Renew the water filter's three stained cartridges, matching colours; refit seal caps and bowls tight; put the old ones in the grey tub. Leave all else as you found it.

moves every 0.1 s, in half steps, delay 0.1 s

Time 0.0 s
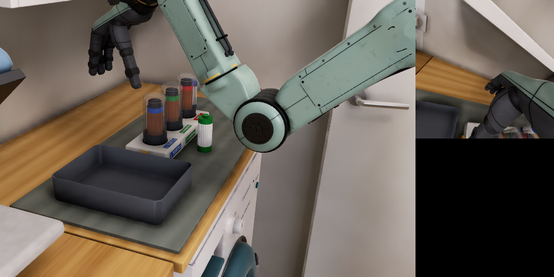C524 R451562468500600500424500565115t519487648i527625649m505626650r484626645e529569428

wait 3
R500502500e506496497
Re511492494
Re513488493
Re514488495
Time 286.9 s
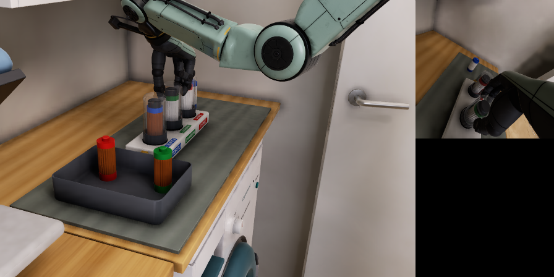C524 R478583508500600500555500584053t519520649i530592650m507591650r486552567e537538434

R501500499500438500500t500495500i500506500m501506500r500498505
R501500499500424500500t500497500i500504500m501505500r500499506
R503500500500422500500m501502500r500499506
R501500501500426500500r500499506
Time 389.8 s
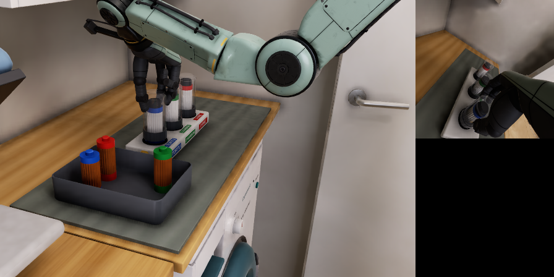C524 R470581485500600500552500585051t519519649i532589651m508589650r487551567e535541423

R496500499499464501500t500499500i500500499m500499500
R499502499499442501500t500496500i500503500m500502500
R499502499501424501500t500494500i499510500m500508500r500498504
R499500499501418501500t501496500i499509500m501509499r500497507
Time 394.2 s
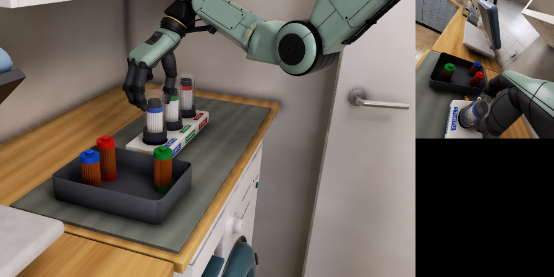C524 R470582485501600500419501442048t518521649i531589650m508588649r487549571e547539447

R500502497501582501500t502506500i499497500m500499500r500501498
R499502496501582501500t503506500i499498500r500501500
R497502497501578501500t503506500m499500500
R499502499501574501500r500500502
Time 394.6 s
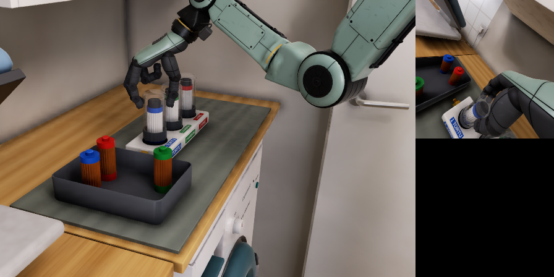C524 R470582485500600500400500507050t518519649i530589650m508588650r487550569e559551431

R497502497500574500500
R497502497500572500500t503508499
R497502497503570500500m501499500
R497502497503570500500r500500499
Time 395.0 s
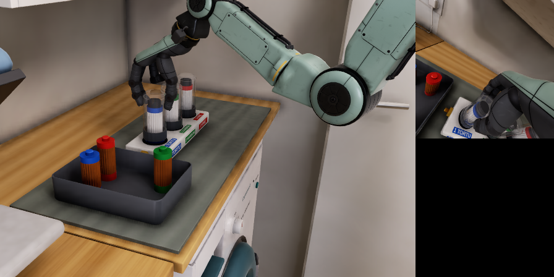C524 R470582485500600499415500552050t518520649i530589650m507589650r487550571e561554424

R496502496500570500500t504510499i500497500m500498500
R494500497500572500500i500496499m500498499r500501498
R494500497501572499500i500496499
R494500497501572499500t504508499i500497499
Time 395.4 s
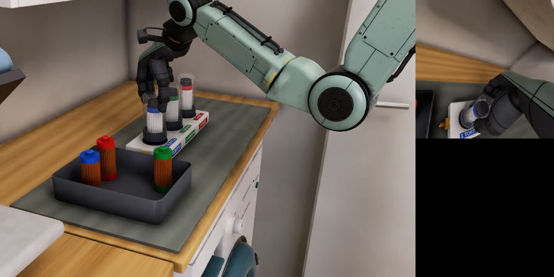C524 R471582485500600499460500591050t518520649i531589650m508589649r487551569e557554419

R493500498501576499500t504510499i500496500m500497500r500500499
R493500498501580499500t504513498i500494499m500496499
R493500498501582499500t505514498m500495499
R493500501500582497500t505512499i499495499m500496499
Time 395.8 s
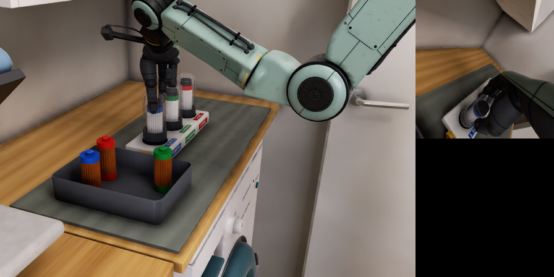C524 R471582484499600500518500598049t518521648i531589650m508589650r487551568e545548420

R493500501499568499500t505510499r500501499
R494500500500550500500
R494500500501530499500
hold
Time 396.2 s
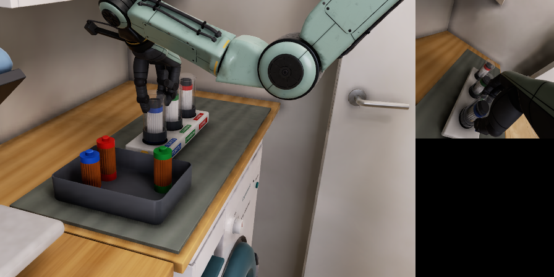C524 R470582484500600500553500585049t518521649i530590650m508589650r487552567e536542423

hold
R499500501t506511499
hold
hold
